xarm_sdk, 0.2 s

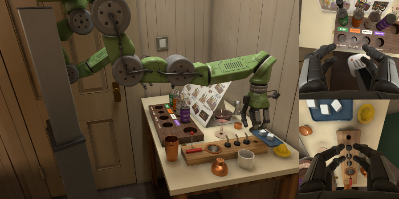R 540 -411 113, 0 0 -100, -39 -92 0, 20, tips 18 -18 147, 18 18 147, -18 18 147, -18 -18 147. L 359 125 216, 40 -13 -91, -31 -95 0, 64, tips 18 40 146, 18 -40 146, -18 -39 146, -18 40 146. Base. Camera -155 -800 529, 46 81 -36, 85 -52 -7
right.set_servo_cartesian([540.5, -411.1, 113.3, -179.9, 0.1, -22.7])
right.set_gripper_position(132)
right.move_thumb(18.4, -18.1, 146.6)
right.move_index(18.4, 17.5, 146.8)
right.move_middle(-18.4, 17.8, 146.5)
right.move_ring(-18.4, -17.7, 146.6)
left.set_servo_cartesian([359.0, 124.8, 215.9, -179.9, -24.9, -17.8])
left.set_gripper_position(431)
left.move_thumb(18.2, 39.7, 146.3)
left.move_index(18.4, -40.3, 146.3)
left.move_middle(-18.4, -39.4, 146.1)
left.move_ring(-18.4, 40.3, 146.1)
base.move(0.0, 0.0, 0.0)

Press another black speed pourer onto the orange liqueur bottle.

right.set_servo_cartesian([541.2, -409.7, 104.9, -180.2, 0.0, -22.7])
right.set_gripper_position(135)
right.move_thumb(18.4, -18.4, 147.0)
right.move_index(18.4, 17.8, 146.9)
right.move_middle(-18.4, 18.2, 146.6)
right.move_ring(-18.4, -18.1, 146.7)
left.set_servo_cartesian([359.3, 124.5, 215.9, -179.9, -24.9, -17.8])
left.set_gripper_position(433)
left.move_thumb(18.1, 39.9, 146.3)
left.move_index(18.4, -40.6, 146.3)
left.move_middle(-18.4, -39.7, 146.1)
left.move_ring(-18.4, 40.6, 146.1)
